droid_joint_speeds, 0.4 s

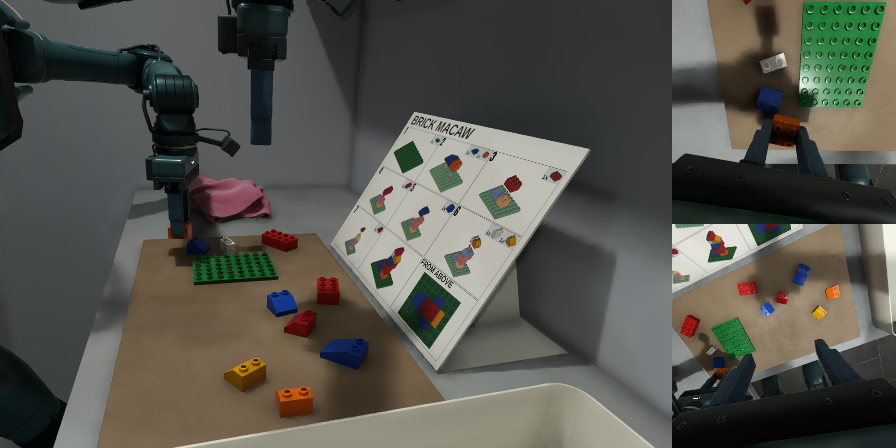R joints 105 32 -83 99 -74 103 -102, 431 -113 262, 0 -1 -100, -15 -99 1, 78. L joints 86 44 -95 128 -98 86 -109, 338 138 69, 1 1 -100, -22 -98 -1, 31. Torso joints 347. Base. Camera 349 -644 327, 30 90 -31, 95 -30 6

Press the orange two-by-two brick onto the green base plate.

[-0.31, 0.20, -0.24, -0.11, -0.36, -0.32, 0.16, 0.60, -0.01, -0.52, 0.08, -0.77, 0.09, 0.01, 0.08, 1.00, 0.001, 0.000, 0.000, 0.000]
